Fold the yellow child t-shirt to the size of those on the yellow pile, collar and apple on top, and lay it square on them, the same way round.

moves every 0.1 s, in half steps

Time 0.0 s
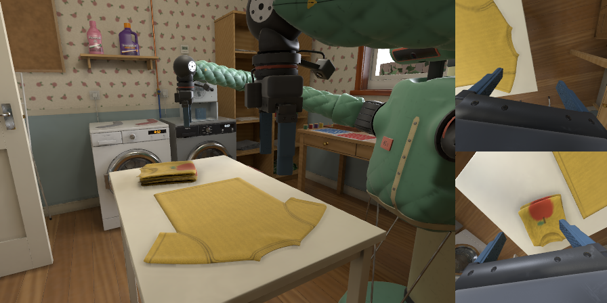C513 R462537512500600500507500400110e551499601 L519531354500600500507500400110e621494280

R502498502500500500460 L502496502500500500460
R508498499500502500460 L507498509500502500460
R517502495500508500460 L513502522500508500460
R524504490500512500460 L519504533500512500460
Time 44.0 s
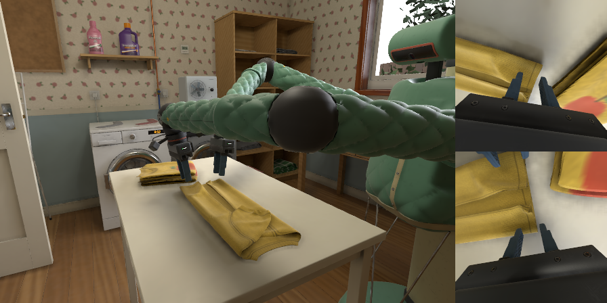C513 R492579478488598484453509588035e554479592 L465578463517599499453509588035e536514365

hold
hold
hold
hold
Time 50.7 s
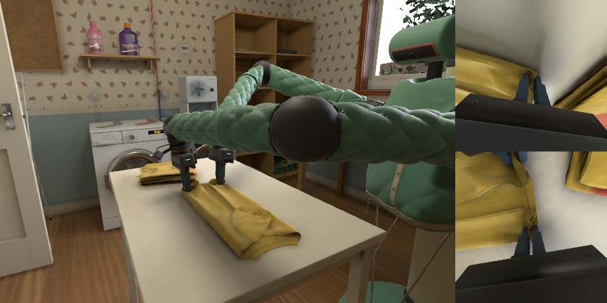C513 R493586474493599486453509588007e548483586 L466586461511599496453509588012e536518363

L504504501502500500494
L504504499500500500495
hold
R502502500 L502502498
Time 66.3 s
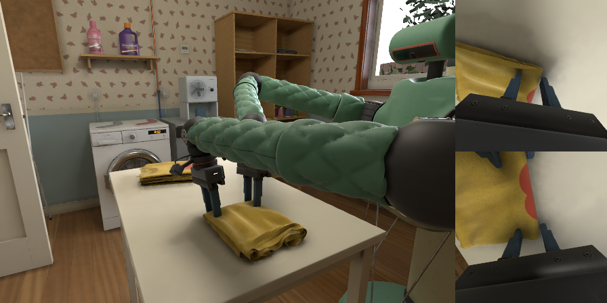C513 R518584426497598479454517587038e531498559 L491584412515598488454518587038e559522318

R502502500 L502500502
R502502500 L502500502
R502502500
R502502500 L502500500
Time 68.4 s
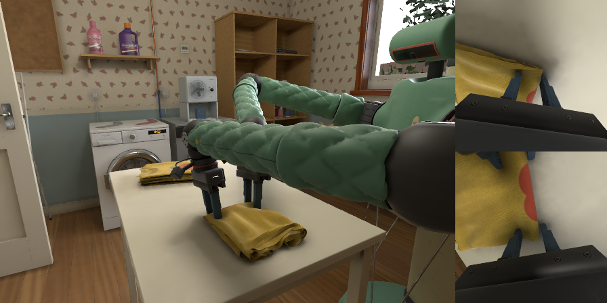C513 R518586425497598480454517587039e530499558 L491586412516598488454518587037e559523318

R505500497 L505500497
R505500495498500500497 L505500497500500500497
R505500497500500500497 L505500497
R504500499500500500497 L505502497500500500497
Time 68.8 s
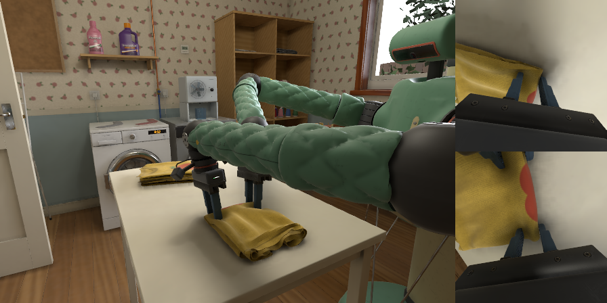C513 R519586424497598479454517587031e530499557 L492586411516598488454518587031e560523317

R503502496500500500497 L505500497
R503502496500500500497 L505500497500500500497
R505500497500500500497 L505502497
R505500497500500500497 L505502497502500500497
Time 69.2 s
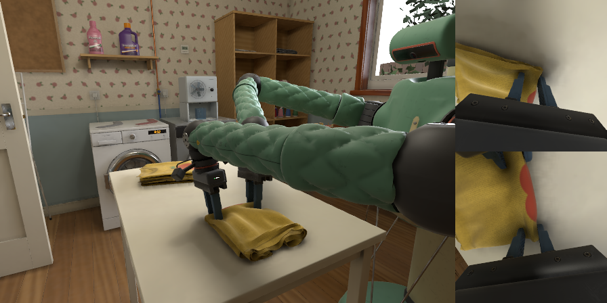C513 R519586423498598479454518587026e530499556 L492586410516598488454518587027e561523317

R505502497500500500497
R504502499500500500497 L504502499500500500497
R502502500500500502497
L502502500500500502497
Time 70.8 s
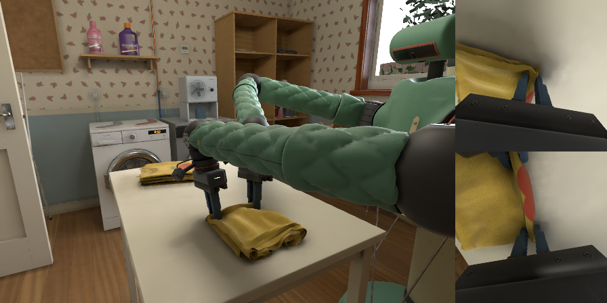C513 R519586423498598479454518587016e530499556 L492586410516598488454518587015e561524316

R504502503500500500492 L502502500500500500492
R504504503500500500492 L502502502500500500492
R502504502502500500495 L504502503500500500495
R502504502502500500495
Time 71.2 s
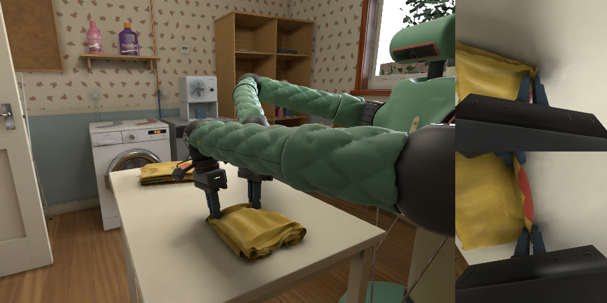C513 R519586423498598479454517587008e530499556 L493586410516598488454518587008e561524316

hold
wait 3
R503500505 L502498498502500500500
R503494505 L503492496
R504490503 L505488497
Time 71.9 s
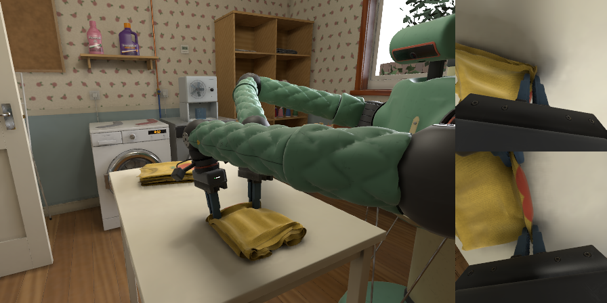C513 R519585423497598479454517587008e530499556 L493585409516598489454517587007e561524316

R504488503 L504486499
R504486501 L504484501
R504482501 L504482501502500502500
R504482501502500502500 L504482501
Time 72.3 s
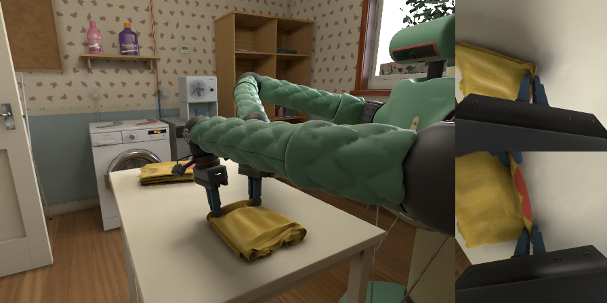C513 R519583423498598480454517587008e530497556 L493582409515598490454516587007e562523315

R504482499 L502482498
R504480499 L502480498
R502480500 L502480498
R502478500 L502480500502500500500
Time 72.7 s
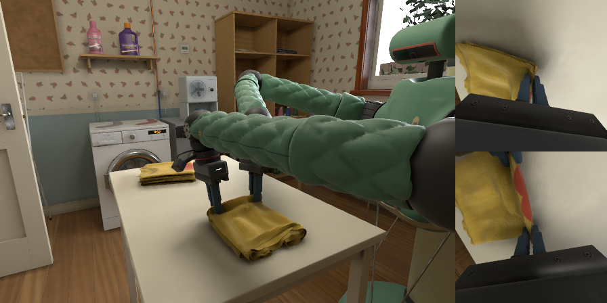C513 R520579422496598480454516587008e531495556 L493579408515598490454516587007e563521314

R504478499502500500500 L502478500
R504478499 L504478499
R504478499 L505476497
R504476499 L502476498502500502500e500492502
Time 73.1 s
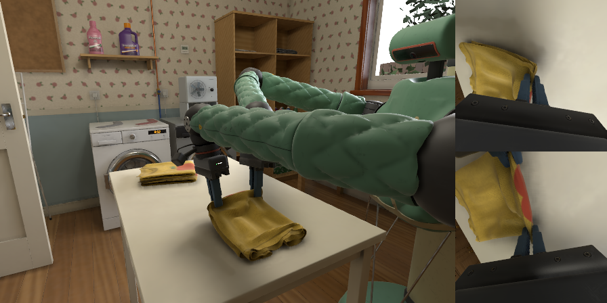C513 R520575422496598481454515587008e531493555 L494575407515599491454515587007e564520313

R504476499502500502500 L502474498
R504474499 L504474499
R504474499502500500500 L504474499
R504472499502500500500 L504474499502500500500
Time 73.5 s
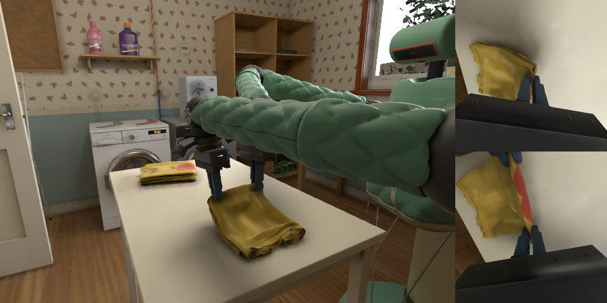C513 R520570421495598482453513587008e532490554 L494570407514599492454514588007e565517312

R505470497e502488488 L505472497
R505468497502500502500 L505468495502498502500
R505468497 L505466495504498503500
R505466497504498501500 L503464494
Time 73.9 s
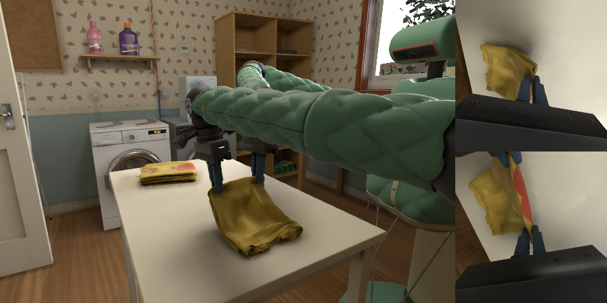C513 R521564420494598484453512588008e534485553 L495564405513599494453511587007e567516311

R505466497504498501500 L503466494502498502500
R503464494504498503500 L505464495504498503500e502490500
R505462495504498503500 L507462493504498503500
R505460495504496503500 L505460493504498503500
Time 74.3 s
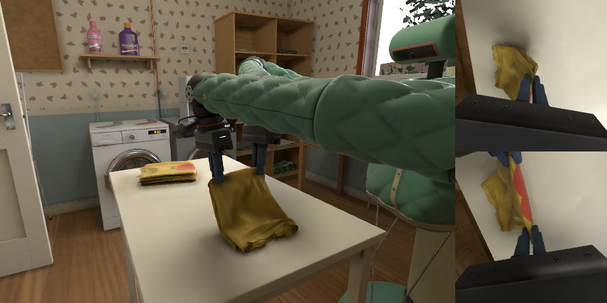C513 R521557419494599486452509587008e535481550 L495557404512599497451508587007e569513309

R504462499 L505462495504496503500
R502462500504498501500 L505462497
R502464500504498501500 L505462497502498500500
R502462500504496503500 L502462498504496503500
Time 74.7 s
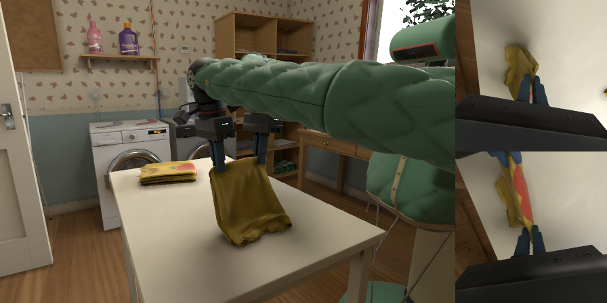C513 R522550418493599489450506586008e536478549 L496550402511599499450506586007e571511308

R502462502502496502500 L502462498504496503500e502492500
R501462504502496502500 L502462500502496502500e499488504
R499462506504496503500 L500460502502496502500e497490506
R497460508504494503500 L499460504502494502500e495492507
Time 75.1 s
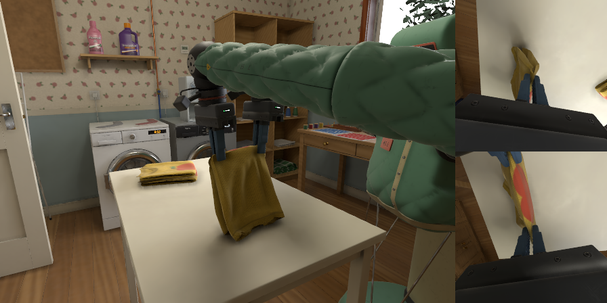C513 R521542418491599490447504585008e538474549 L496542402509600502447503585007e572508307

R494460509504494501500 L498460502502494500500e495492507
R492460511502492500500 L497460504502494500500e495492507
R492462511502492502500 L495460505504492503500e492490511
R492466511502492502500 L495464505502492502500
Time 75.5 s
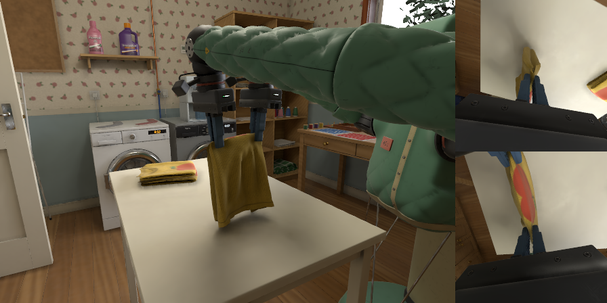C513 R519535420491599492443501582008e539471550 L495534402508600504443501582007e573505308

R490468511502492502500 L495468503502492502500
R494480509 L497482504
hold
L502496502
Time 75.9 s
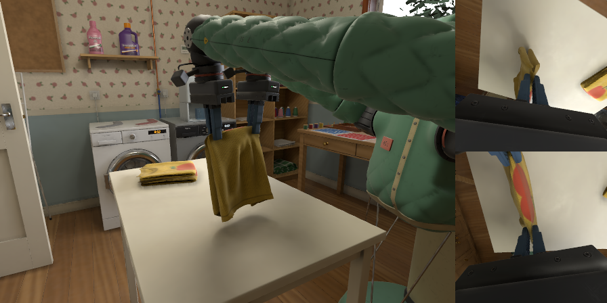C513 R518531421490599492440500580008e540470550 L494531403507600505440500580007e573503308

hold
R502496502
hold
hold
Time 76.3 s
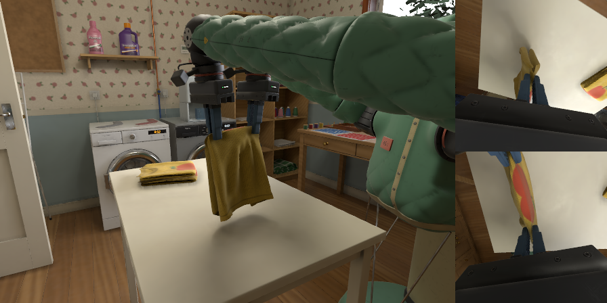C513 R518531421490599492440500580008e540470550 L494531403507600505440500580007e573503308

R504496503
hold
hold
hold
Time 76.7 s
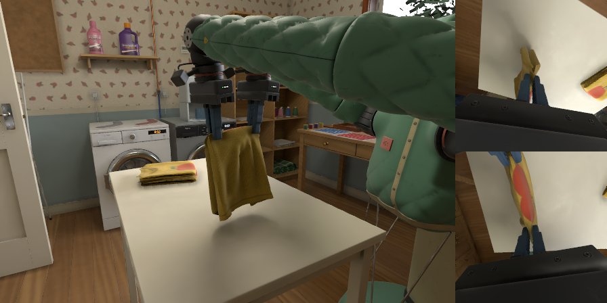C513 R518531421490599492440500580008e540470550 L494531403507600505440500580007e573503308

hold
hold
hold
hold
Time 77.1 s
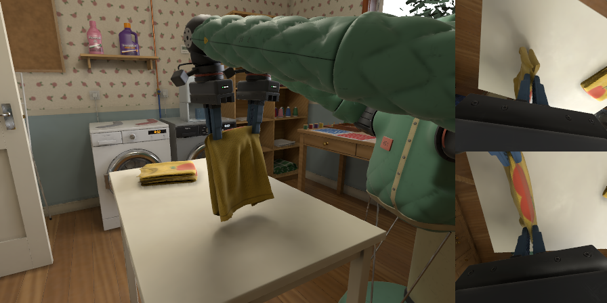C513 R518531421490599492440500580008e540470550 L494531403507600505440500580007e573503308

hold
hold
hold
hold
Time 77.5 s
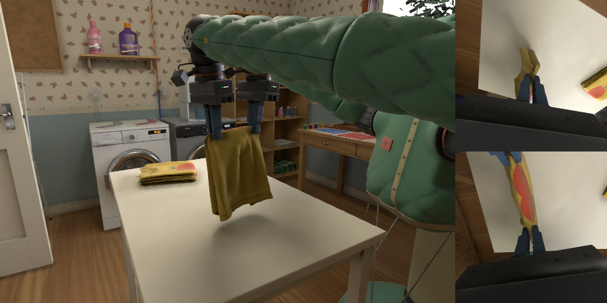C513 R518531421490599492440500580008e540470550 L494531403507600505440500580007e573503308

hold
hold
hold
hold
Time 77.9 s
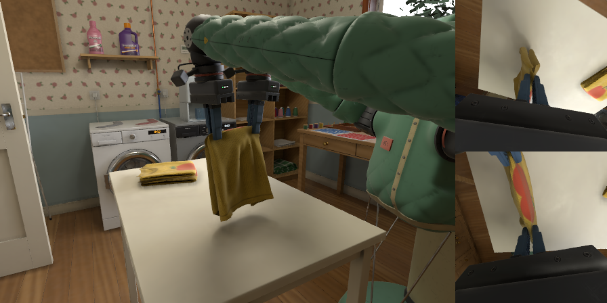C513 R518531421490599492440500580008e540470550 L494531403507600505440500580007e573503308

hold
hold
hold
R495486507502494500500 L497488506500494500500
R486476514502490500500 L492478511502490502500
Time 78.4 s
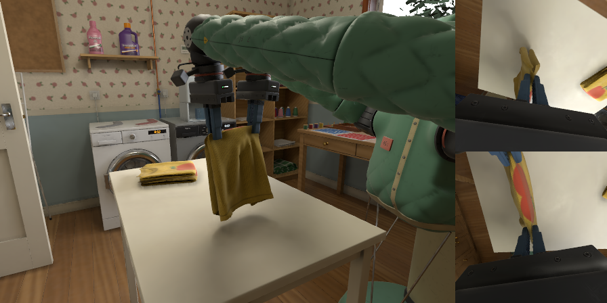C513 R517530421490599493439500579008e540470551 L494530403507600506439500579007e572503309

R481474519502488500500 L488474512502488502500
R478478523502488502500 L486478512502488502500
R474480522502488502500e497508508 L484482514502488502500
R470482525502486502500e496510510 L481482515502486502500
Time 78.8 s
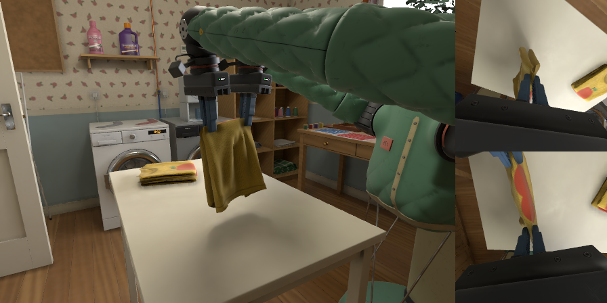C513 R512526425490599493432498573008e541471553 L490526405505600508432498573007e571501311

R467482529502484502500 L477482517502484502500
R464482533502484502500 L474484520502484502500
R462484534502484502500 L474484524500484502500
R458486536502484502500 L472484524500482502500
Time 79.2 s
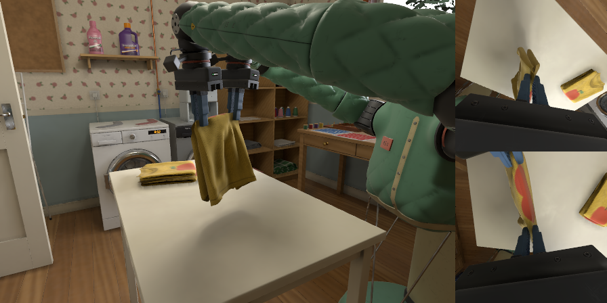C513 R504523431490599493424497565008e541472558 L485523409503600509424496565007e567499315

R455486537502484502500 L469486527502482502500e474492534
R455488537502482502500 L469488527502482502500
R453490539502482502500 L469488529502482502500
R453490541502482502500 L469488529502484502500
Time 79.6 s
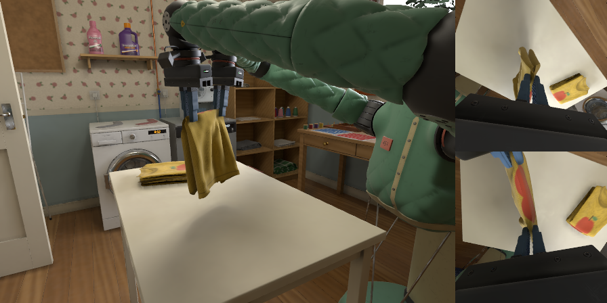C513 R494521439489599493417495555008e541476562 L478521414501599510416495555007e563497321

R453490543502482502500 L467490531501482504500
R451492541502482502500 L466492533501482504500
R451496541501484504500e494520511 L466494533501482504500
R448496546501484504500e496520514 L464496537501482504500
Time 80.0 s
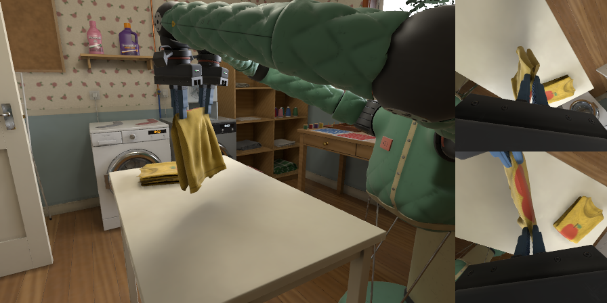C513 R483520447489599493410493544008e541479566 L470520421497599511410493543007e559495328

R445496552501482504500e494524515 L461496542501482504500e467496555
R438498557501482504500e492530513 L456496550501482504500e462496563
R431496562501482504500e492530513 L451496555501482504500e460498571
R426496569501480504500e492530513 L445498562501480506500e457500578
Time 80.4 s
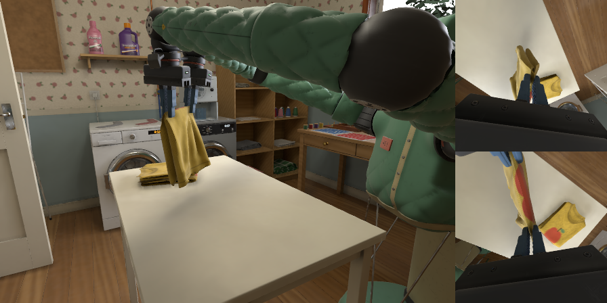C513 R469520459487599492406490532008e541483571 L460520430494599512405490531007e553493339

R426498569501480506500 L445498564501480506500e459502580
R426496571501480506500 L445496566501480506500e457502588
R425496573501480506500 L443496566501480506500e458502595
R424496571501482506500 L443496568501482506500
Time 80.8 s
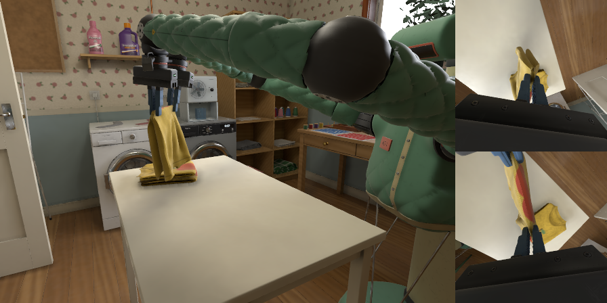C513 R453520474485598490402487517008e541487576 L447520444489599511402487517007e546491354

R426496567501482506500 L447496566501482506500
R429496564503482507500 L449498563501482508500
R436496561503484507500 L452496557501482508500
R443496554501484506500 L457496552501484506500e477506594
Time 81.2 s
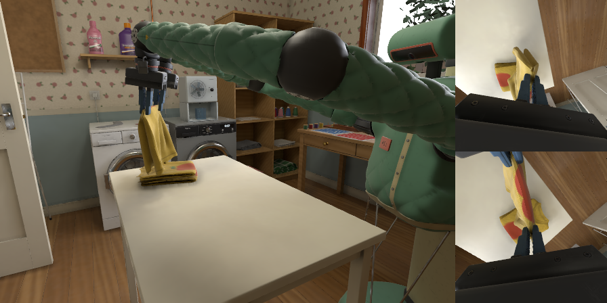C513 R437520488483598489402483505008e540491577 L436520458483598510402483505007e541491372

R447494550499484506500 L462494549499484506500
R454494545501486506500 L468494546499486506500
R461496538501488506500 L474496538501488506500
R467496529501490506500 L479498529501488506500
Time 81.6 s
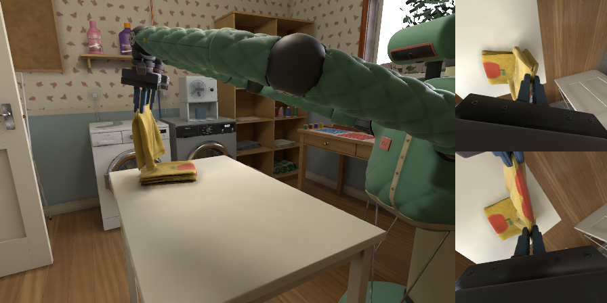C513 R427520498481597487402480494008e539493577 L428520468479597508402480495007e538490386

R474496522501492506500 L486496522499490506500
R481496519499492506500 L491496519499492506500
R485496518499492504500 L493496519499492506500
R485498518499492504500 L493498517499492504500
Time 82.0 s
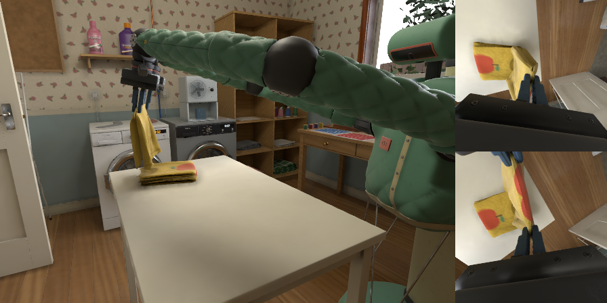C513 R421520503478596485403476489008e539495577 L425520473475597506404476488007e537490392

R485498516501492504500 L493498517499492504500
R488498514501492506500 L494498515501492504500
R490496513499494506500 L496498514499492504500
R490498513499494504500 L498498510499494504500
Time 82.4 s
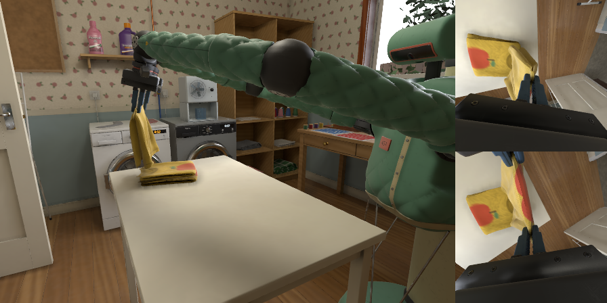C513 R418521506476596484405473484008e539496578 L423520477473596504405474483007e537491397

R492498509499494504500 L498498512499494504500e497510542
R493498507499494504500 L497500508499494504500
R495498505499496504500 L499498506499496504500
R495498503499496504500 L501500504499496504500
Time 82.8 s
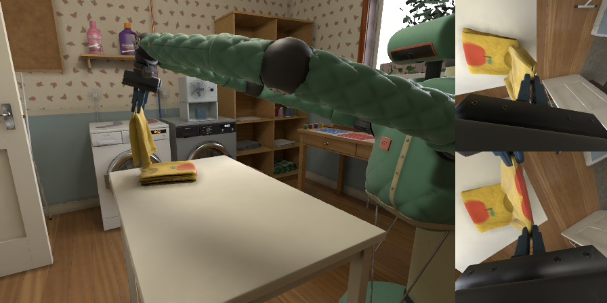C513 R416521509474595482406471481008e539497579 L422521479470595502406471480007e537489400

R498498502 L502500502499496504500
R500498500500496502500 L504500501
R502498498 L504498499500498502500
R502498498
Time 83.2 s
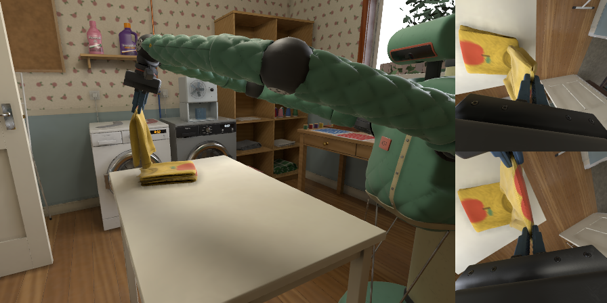C513 R415521509473595481407470478008e539498579 L422521480468595501407469478007e537489400

hold
hold
hold
hold
R505496497 L505498495
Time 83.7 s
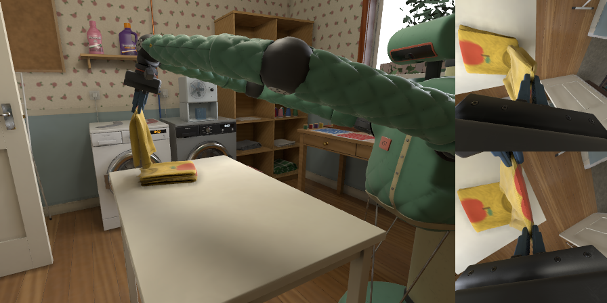C513 R415522509473595481407470478008e539498579 L422521480468595501407469478007e537489400

R505496493 L505498493
hold
hold
hold
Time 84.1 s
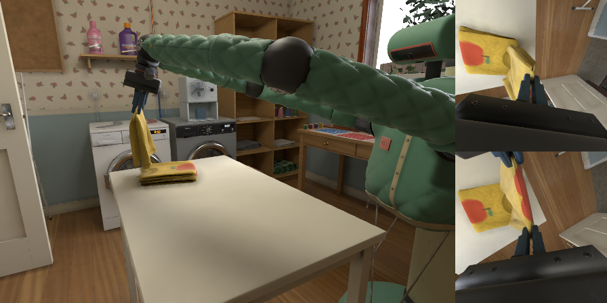C513 R415522508473595481407470478008e539498579 L422522479468595501407469478007e537489399

L504496499
hold
hold
hold
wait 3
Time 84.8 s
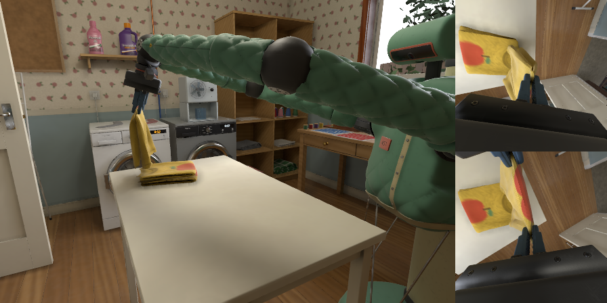C513 R415522508473595481407470478008e539498579 L422521479468595501407469478007e537489399

R492496497499500506500 L495496495499500504500
R483496493499500508500 L485496494499500506500
R479498493499500508500 L479498491499500508500
R481498493499500508500 L479500491499500508500
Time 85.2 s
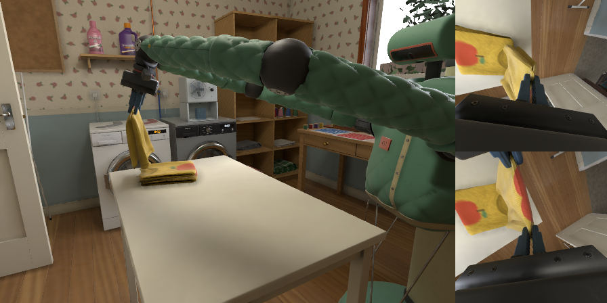C513 R411522508469593480409465479008e538498578 L418522478464593501409465479007e537490400

R481500495498500510500 L481500491499500508500
R483498493498500510500e484510475 L485500494499500508500
R483500495499500508500 L485500494498500510500
R485498494499500508500 L485500494498500510500
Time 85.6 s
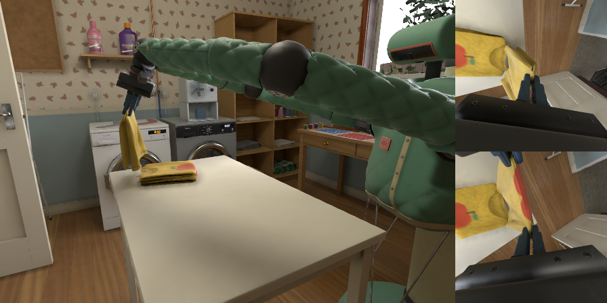C513 R407523507464591479411460479008e537499577 L414523478459591500411460480007e537491400

R485502494498500510500 L485502494499500508500
R487502494498500510500 L487504494499500508500
R486508496499500508500 L487508494499500508500
R487512494499500508500 L487512494499500508500
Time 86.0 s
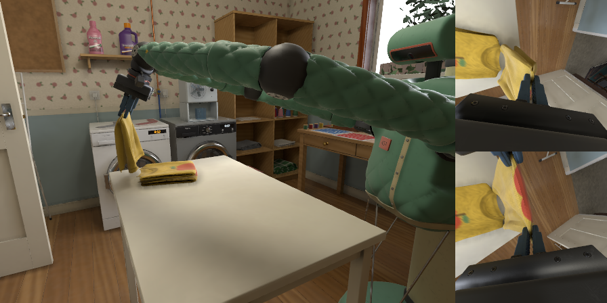C513 R403525506459588478413454480008e537500577 L410525477454589499413455480007e537492400

R487516494498500510500 L489518494498500510500e490522523
R490518496499500508500 L491518494499500508500
R498514498499500506500 L499512496499500508500
R504508499499500506500 L505510497499498506500
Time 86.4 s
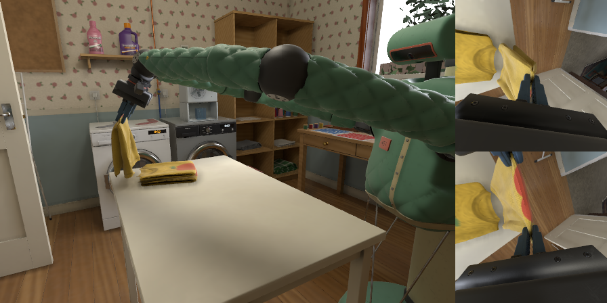C513 R401529505454586477416450481008e537503578 L408529476449586498416450481007e536493399

R512504500499500506500 L512506500499498506500
R520504501499500506500 L520504503499500504500
R526502504 L528504502499500504500
R532502505499500504500 L532504503499500504500
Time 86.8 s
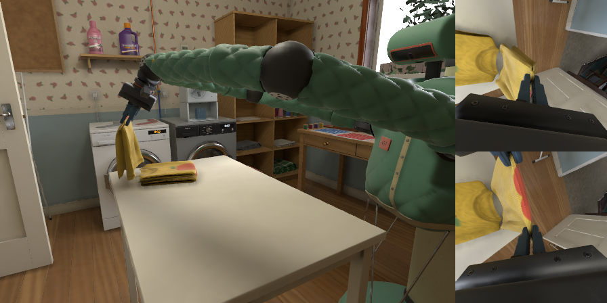C513 R405530506451584477417447481008e539504584 L412531477447584497417447481007e537492394

R534502503499500504500 L534502503499500504500
R536502506499500504500 L538502506499500504500
R536502506497500504500 L538502506499500504500e499502496
R537502508497500506500 L536502506499500504500e500502498
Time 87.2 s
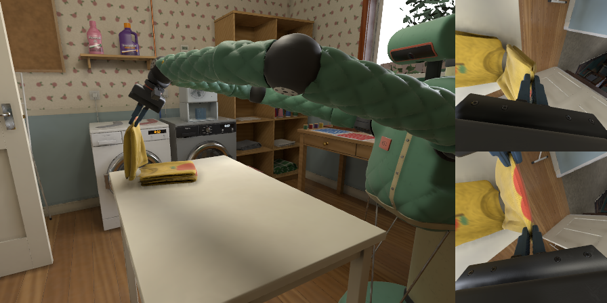C513 R412532508449582476419444482008e543505592 L419532479444583496419444481007e538490389

R539502506499500506500 L539502506499500504500e499504496
R539502506499498506500 L541502507499500506500e499504494
R541502507499498506500 L542502505499500506500
R543504507499500506500 L543504507499500506500
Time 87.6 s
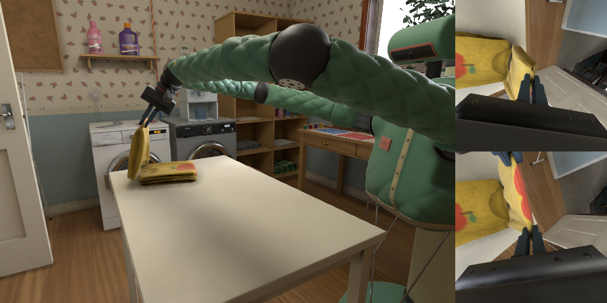C513 R421533510445580475422441482008e549507600 L427533480441580496421441482007e540486384

R543502507499500506500e518508527 L543504507499500506500
R541504507499500506500 L541504507499500506500
R541506509499500508500 L539506506497500508500
R539510506499500508500 L539510506497500508500
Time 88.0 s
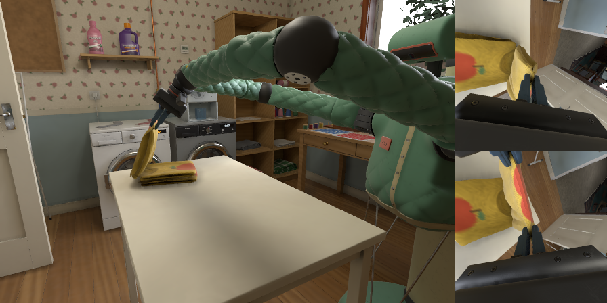C513 R429535512441577475425436483008e555507608 L436535482436577494425437483006e541484380

R539514506499500508500 L539512506499500508500e500502502
R536514506497500508500 L536514504499500506500
R524508502 L524508502499500504500
hold
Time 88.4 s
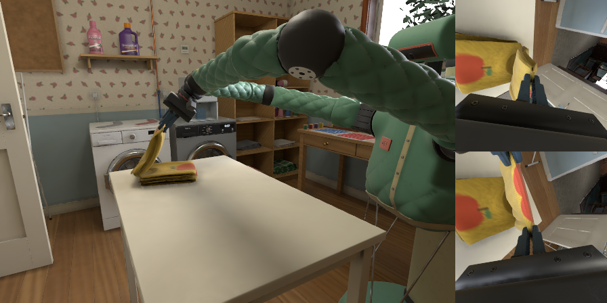C513 R435538513438574473427433484008e559510615 L441537484434575494427434483006e543482378

hold
hold
hold
hold
hold
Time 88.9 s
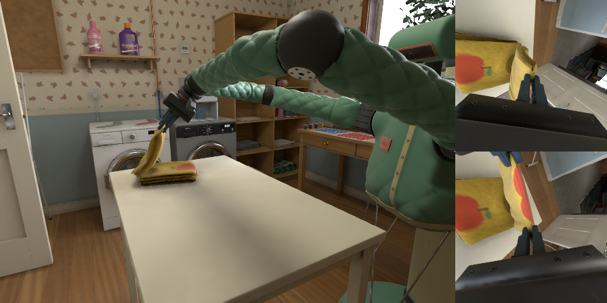C513 R434538513438574473427433484008e559510615 L441538484434575494427434483006e543482378

R502494500 L502496500
hold
hold
hold
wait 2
